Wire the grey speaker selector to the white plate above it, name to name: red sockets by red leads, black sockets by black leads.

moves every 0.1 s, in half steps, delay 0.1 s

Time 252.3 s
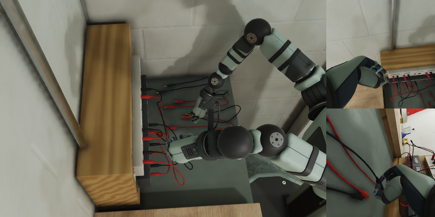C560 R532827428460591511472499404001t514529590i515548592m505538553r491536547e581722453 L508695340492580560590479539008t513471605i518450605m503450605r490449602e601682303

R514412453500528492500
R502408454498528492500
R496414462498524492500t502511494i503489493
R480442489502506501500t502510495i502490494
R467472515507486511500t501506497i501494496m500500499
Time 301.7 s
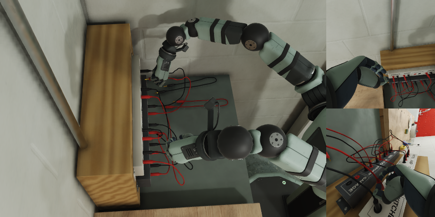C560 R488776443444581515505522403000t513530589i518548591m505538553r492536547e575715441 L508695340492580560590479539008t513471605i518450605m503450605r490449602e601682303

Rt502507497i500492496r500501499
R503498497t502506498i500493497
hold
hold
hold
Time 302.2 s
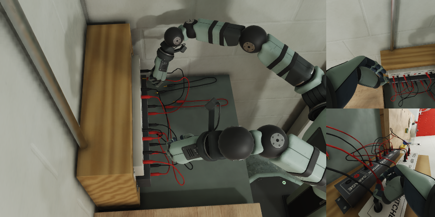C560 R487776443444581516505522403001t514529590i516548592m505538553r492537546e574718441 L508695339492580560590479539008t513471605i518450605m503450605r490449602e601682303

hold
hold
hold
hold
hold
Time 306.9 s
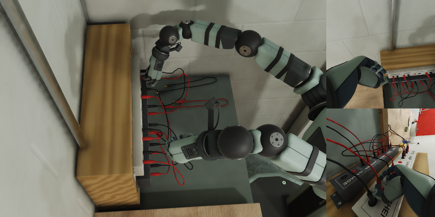C560 R482773442443581516504522403001t515529590i517547592m505538553r492537546e572723441 L508695340492580560590479539008t513471605i518450605m503450605r490449602e601682303

R503498495t501504498i500496498
Rt500499500i499500500
Ri499501500
Rt500499500i500501500
Ri500501500
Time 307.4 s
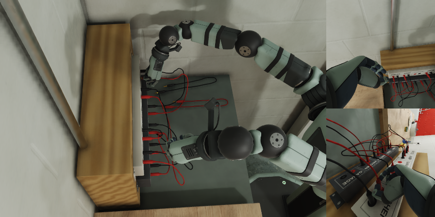C560 R482773441443581516504522403004t515527591i518549592m505538553r492537546e572723441 L508695339492580560590479539008t513471605i518450605m503450605r490449602e601682303

Rt500497500i500503500
Rt499494500i499508499m500499503r500499503
Ri498506499m500499506r500499504
Rt499498500m500499506r500499504
Rt500501500i498501500m500500505r500499505
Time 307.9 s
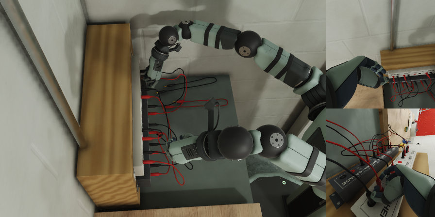C560 R482773441443581516505522403011t515522591i517555592m505537556r492536549e572723441 L508695339492580560590479539008t513471605i518450605m503450605r490449602e601682303

Rt500502500m500500504r500499504
R508498498i499500500r500499504
R514498498
R518498497t500501500i500498500
R524496496t500501499
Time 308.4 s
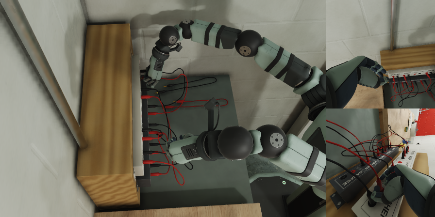C560 R483773441443581516505522403010t514523591i515556591m505536562r492534555e572722441 L508695339492580560590479539008t513471605i518450605m503450605r490449602e601682303

R526498497t501506498i501494498m500500499r500500499
R518498499t500501500i500499500m500500501r500500501
R510498497t500504499i500496498m500500499r500500499
Rt500499501i500502501m500500501r500500501
Ri500502501
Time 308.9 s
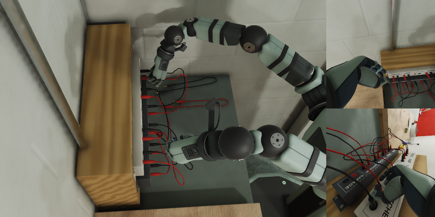C560 R487773442443581516505522403005t515526590i515552591m505536562r492534555e574716440 L508695339492580560590479539008t513471605i518450605m503450605r490449602e601682303

Rt500499501i500500501
R503496497t500503500i500496500
Rt500505500i500495500
Ri500495500
R503498497t500503500i501495500
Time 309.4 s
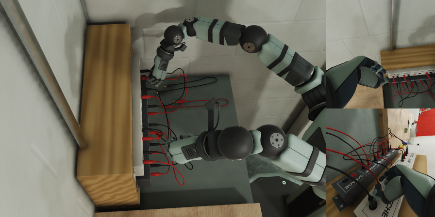C560 R487773442443581516505522403002t515528590i515550591m505536562r492534556e574716440 L508695339492580560590479539008t513471605i518450605m503450605r490449602e601682303

Rt500502500i501495500
Rt500503500i501495500
Rt500503498i500496498
Rt501513492i502488491m500500498r500500498
Rt503521484i504482483m500500497
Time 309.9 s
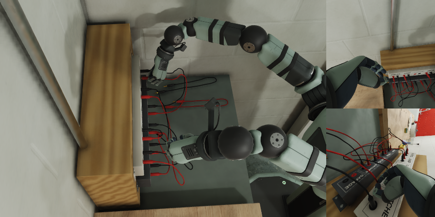C560 R487773442443581516505522403000t515530591i516545593m505536562r492534556e574716440 L508695339492580560590479539008t513471605i518450605m503450605r490449602e601682303

Rt504523482i505480481r500500497
Rt504525482i505478481m500500497
R503498495m500500497r500500498
R499498496t504524481r500500498
R495498495m500500497r500500498
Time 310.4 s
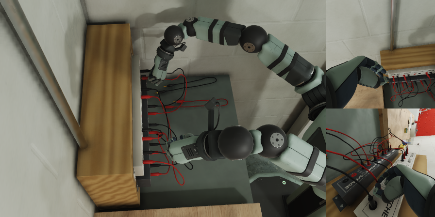C560 R487773442443581516505522403000t515531592i516545592m506536558r492534552e574716440 L508695339492580560590479539008t513471605i518450605m503450605r490449602e601682303

R488498495
R484500494t503525480m500500497r500500498
R482506494t503522484i505481484r500500498
R485504498t503522484i505480484m500501498r500501498
R489506499r500501498
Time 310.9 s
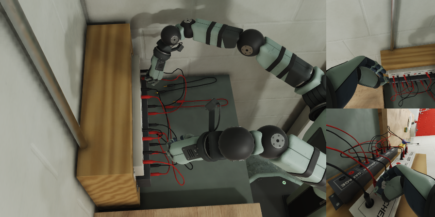C560 R483771440443581516505522403000t516534589i516542590m506536554r492534549e572721441 L508695339492579560590479539008t513471605i518450605m503450605r490449602e601683303

Rt503522483i505480483m500501499
Rt504523482i505480482r500501499
hold
hold
R502504499
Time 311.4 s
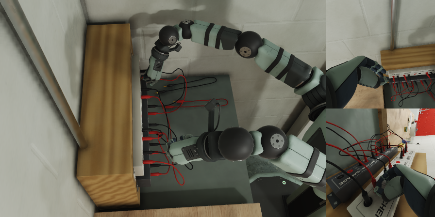C560 R482771440443580516504522403000t516535590i516542591m506538553r492536547e571723441 L508695339492579560590479539008t513471605i518450605m503450605r490449602e601683304

R499498498t504522483
R501498502t502515489i503487489m500500502r500499502
R505500505t500501497i500502497m500500504r500498505
R509500502t499489500i499514501m500498507r500498507
R510500499t499486501i498515502m500499507
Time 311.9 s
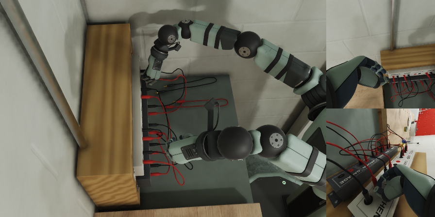C560 R481771441443581516505522403000t515535589i516544589m506537556r492534550e571724441 L508695339492580560590479539008t513471605i518450605m503450605r490449602e601682304

R512500499t499488502r500500504
R516502498t500497501i500503501m500501503
R525506500i500499500
R529508501
R521504501
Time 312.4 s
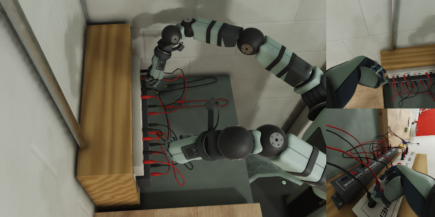C560 R485773442443581516504522403010t515524591i515556592m506537562r492534556e573720441 L508695339492580560590479539008t513471605i518450605m503450605r490449602e601682303

Ri500499500
Rt500501500i500499500
hold
R505498497
hold
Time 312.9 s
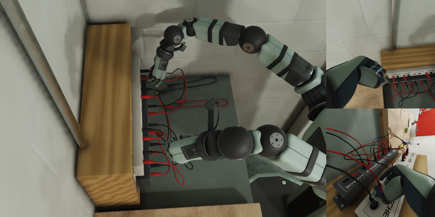C560 R486773442443581516505522403008t515525591i515554592m506537562r492534556e574717441 L508695339492580560590479539008t513471605i518450605m503450605r490449602e601682303

R505498495t500502500i500496500
R504500493t500504500i501495500
R504502493i501495500
Ri501495500
Rt500502500i500495500
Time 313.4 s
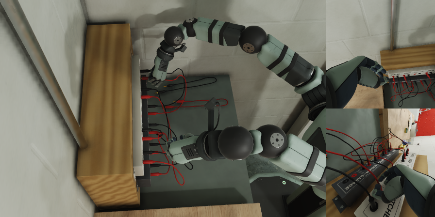C560 R487774441443581516505522403002t515528591i516549592m506537562r492534556e574717440 L508695339492580560590479539008t513471605i518450605m503450605r490449602e601682303

Rt500502500i500495500
Rt500503500i501495499
R503498497t500504500i501497499
Rt500505497i501495497
Rt502514491i503486490m500500498r500500498
Rt503522484i505479482m500500497
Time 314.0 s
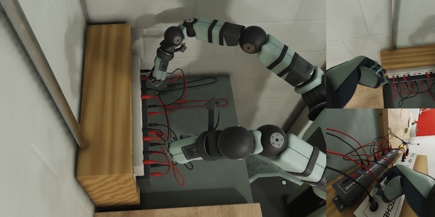C560 R487774441443581516505522403000t515530591i516545592m506537562r492534556e574717440 L508695339492580560590479539008t513471605i518450605m503450605r490449602e601682303

Rt504524482i506478480r500500497
R501496498m500500497
R497494497t503523483i505479481r500500498
R492494494t503522485i505480483m500500497r500500498
R485496491r500500498
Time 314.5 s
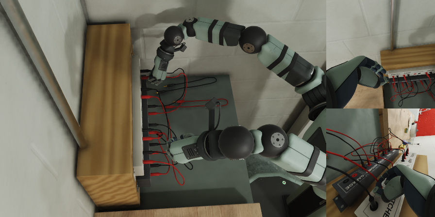C560 R487773442443581516505522403000t516533589i517541590m506537558r492534552e574717440 L508695340492580560590479539008t513471605i518450605m503450605r490449602e601682303

R479496491t503521485i505481483m500500497r500500498
R473496491i505480483r500500498
R471496491t503522485m500500498r500500498
Rt502522484m500500498r500501498
Rm500501498
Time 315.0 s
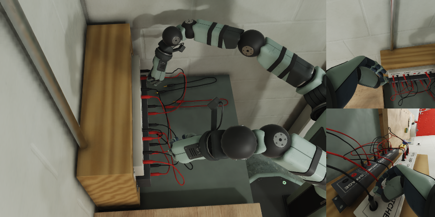C560 R486774441444581516505522403000t517534589i517541590m506537554r492534549e572723441 L509695339492580560590480539008t513471605i518450605m503450605r490449602e600683304

hold
R477494492r500501499
R477494492
hold
R477496490
R478498487
R477500485
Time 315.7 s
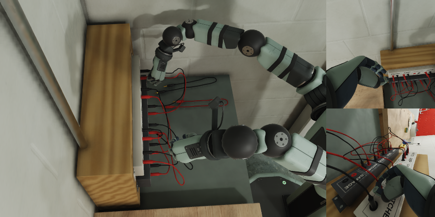C560 R486774441444581516504522403000t517534589i517541590m506538553r492536547e572723441 L510694340492580560590480539008t513471605i518450605m503450605r490449602e600683304

hold
hold
R490498492i505481483
R501498496t501515490i503487490m500499502r500500502
R503498495t499501499i500502498m500498506r500499504
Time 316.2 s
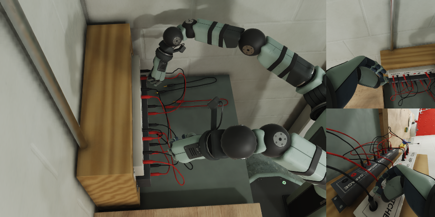C560 R486774441443581516504522403000t517534589i517541590m506538553r492536547e572721440 L509695340492580560590480539008t513471605i518450605m503450605r490449602e600683304

R505496495t498491501i498513501m499499506r500499504
R505492495t498489502i498515502m499500507r500499505
R509490496t497488502i498513502m500499503r500499505
R520482497t497493501i499505501m500500503
R535476499499500498500t499501500i500498500
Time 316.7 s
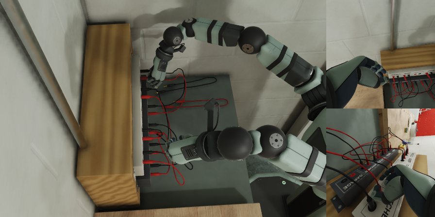C560 R486773441443581516505522403011t515522591i514556592m505536561r492534554e573717440 L508695339492580560590479539008t513471605i518450605m503450605r490449602e601682303

R554480502494508493500t500504500i500495500
R569488504488516487500t501505500i501495500
R576494507483520482500t501504500i501495500
R574498507480522480500i501495500
R572506508480522480500
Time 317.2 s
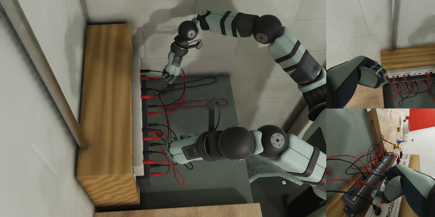C560 R503769442454588513494512401004t515527591i515550592m505536562r492534555e582703439 L508695339492579560590479539008t513471605i518450605m503450605r490449602e601682303

R572514508481522482500t500502500
R571532510484518488500t500502500
R569552509492514494500t500503500
R558572507497510497500t500501499i500497499
R548586508499506498500t500507496i501492496m500500498r500500498
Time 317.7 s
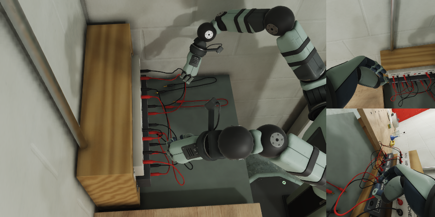C560 R522779445466594508477500403000t515530591i516548592m505536562r492534555e590697441 L508695339492580560590479539008t513471605i518450605m503450605r490449602e601682303

R537596509500506500500t500500499i500499500m500500501r499500500
R529598509501506502500t500501501i500503501m500500501r500500501
R520598507500506506500t500499502i499504502r500500501
R512598505501506510500
R505600505501506510500
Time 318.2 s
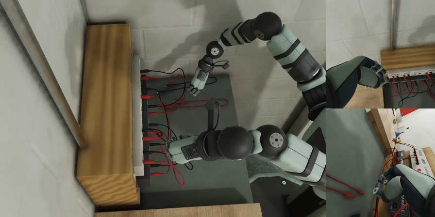C560 R530807448464593510472499404000t515532590i516547592m505536562r492534555e584706445 L508695339492580560590479539008t513471605i518450605m503450605r490449602e601682303

R499600504501506510500t500498500i500502500
R486596504501506512500t500495500i500505500
R471588501503504512500t500492500i499508500
R448564497503498512500
R428540494502494514500
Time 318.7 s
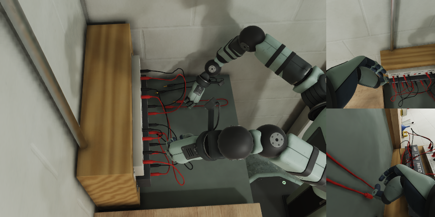C560 R523834449454588512469497405008t515525591i515554592m505536562r492534555e576734452 L508695340492580560590479539008t513471605i518450605m503450605r490449602e601682303

R428520492502494514500
R438508494501496512500
R453502494501496510500
R468500496500496506500
R485498498
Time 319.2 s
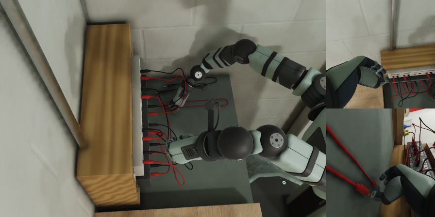C560 R507838448445583511474495404010t515524591i514555592m505536562r492534555e574745451 L508695339492580560590479539008t513471605i518450605m503450605r490449602e601682303

R497498497501500502500
R503498497
hold
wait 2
R502496499
R500496500
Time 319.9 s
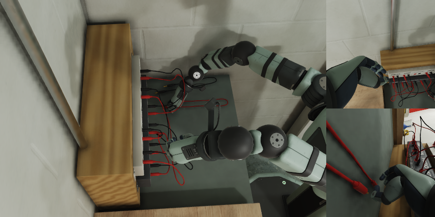C560 R506838448445583510474495404010t515523591i514555592m505536562r492534555e574748451 L508695339492580560590479539008t513471605i518450605m503450605r490449602e601682303

hold
hold
hold
R501506498
R499516498
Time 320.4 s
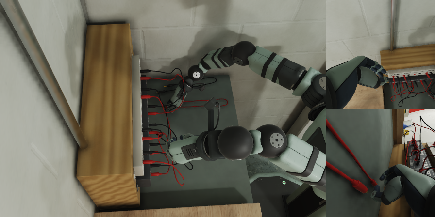C560 R505838448444583510474495404010t515523591i514555592m505536562r492534555e574748451 L508695339492580560590479539008t513471605i518450605m503450605r490449602e601682303

R500518500
R502516499t500502500i500498500
R501508498t500505500i501495500
R501504498i501495500
Ri501494500
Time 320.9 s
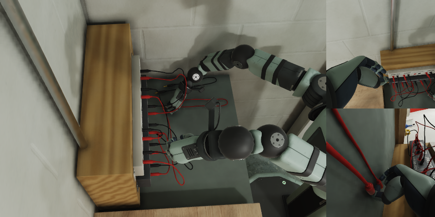C560 R505842449444582510474494404006t514526590i515553592m505536562r492534555e574753451 L508695339492580560590479539008t513471605i518450605m503450605r490449602e601682303

Ri501495500
R504506499t501497500i500498500
Rt501500499i500497498m500500499r500500499
R504506501501500498500t501505497i501494496m500500497r500500497
Rt502508496i502492495
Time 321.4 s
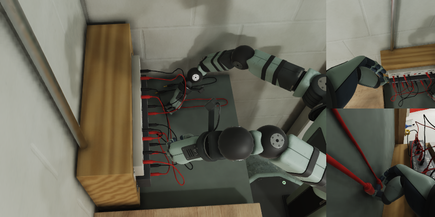C560 R505842448444582510474494404003t514527589i515550591m505536562r492534555e574753451 L508695339492580560590479539008t513471605i518450605m503450605r490449602e601682303

Rm500500497
Rt501507498i501492497m500500497r500500498
Rr500500498
R506500500t501509497i501490496m500500497r500500498
R508486498t502511495i502488494r500500498
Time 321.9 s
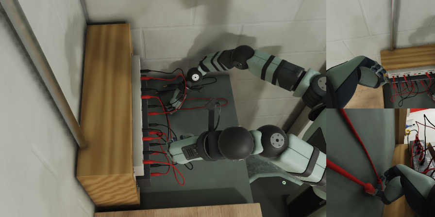C560 R505842448445583510474495404002t514528589i515549591m505537557r492534551e574753451 L508695339492580560590479539008t513471605i518450605m503450605r490449602e601682303

R515468496m500500497r500500498
R541460489501502496500r500501498
R570464483499506488500t501507498i498493496m500500498r500501498
R588470481498510484500t501505499m500501498
R594474481499510482500t502507498i499492496r500501499
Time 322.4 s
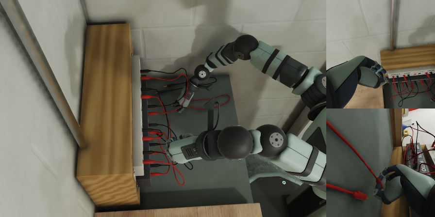C560 R516835446450586512471496405001t514529589i517548592m505537554r492535548e574739451 L508695339492580560590479539008t513471605i518450605m503450605r490449602e601682303

R587466477499510482500t502509496i502491495r500501499
R575452470498512484500t502511495i502490494
R547434459497514488500t502512494i501488492
R520418451497516490500t502512493i501487491
R507410448498518492500
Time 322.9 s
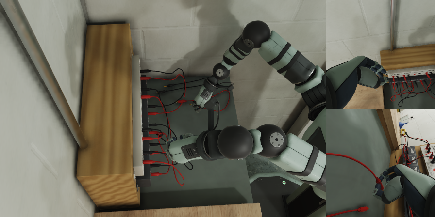C560 R534821438464592515459499409001t515529590i516548592m505538552r492536547e577717446 L508695340492580560590479539008t513471605i518450605m503450605r490449602e601682303

R502412454500516494500
R488426476502506499500t501509496i502491495
R469444502504496507500t501507497i502492496
R457466526506486513500t500505498i501494497
R449486542509478518500
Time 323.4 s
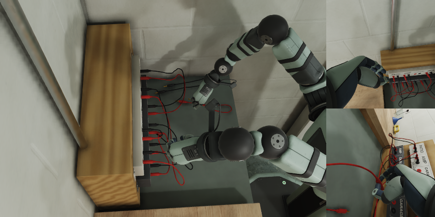C560 R530801432464591519453500411001t515529590i516548592m505538552r492536547e584698434 L508695339492579560590479539008t513471605i518450605m503450605r490449602e601682304

R446496545510474522500i501493496
R444496540508474523500i501494497
R430496525504474515500t501507497i501493496
R415496508502472506500t501508496i501491494
R408498498501472502500t501507497i502492496
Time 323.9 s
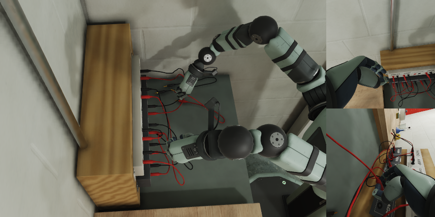C560 R511800442446583513477500403002t515528590i515548592m505538552r492536547e580708442 L508695340492580560590479539008t513471605i518450605m503450605r490449602e601682303

R412502495501474502500t501508496i502491495
R429510496501482502500t501510496i502490494
R451518501501490502500t501511495i502489493
R476524502t501513494i502487492
R494522502t501514493i503486491
